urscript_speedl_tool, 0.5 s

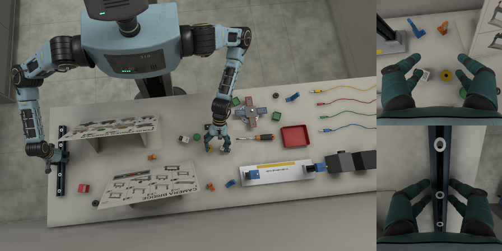R -638 1295 131, 1 99 -12, -100 0 -9, 33, tips 19 -24 131, 19 25 132, -19 26 131, -19 -25 131. L 145 1196 182, -3 71 -71, -100 0 4, 67, tips 18 42 131, 19 -42 131, -19 -41 131, -19 43 131. Base. Camera 1315, 1 97 24, 100 -1 0

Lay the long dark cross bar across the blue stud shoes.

speedl(in_tool([0.000, 0.000, 0.000, 0.00, 0.00, 0.00]), a=5) # right
rq_move(231) # right
set_thumb([0.000, 0.029, -0.009]) # right
set_index([0.000, -0.044, -0.016]) # right
set_middle([0.000, -0.041, -0.013]) # right
set_ring([0.000, 0.043, -0.014]) # right
speedl(in_tool([0.000, 0.000, 0.000, 0.00, 0.00, 0.00]), a=5) # left
rq_move(100) # left
set_thumb([0.000, 0.000, 0.000]) # left
set_index([0.000, 0.000, 0.000]) # left
set_middle([0.000, 0.000, 0.000]) # left
set_ring([0.000, 0.000, 0.000]) # left
set_base([0.000, 0.000, 0.000])
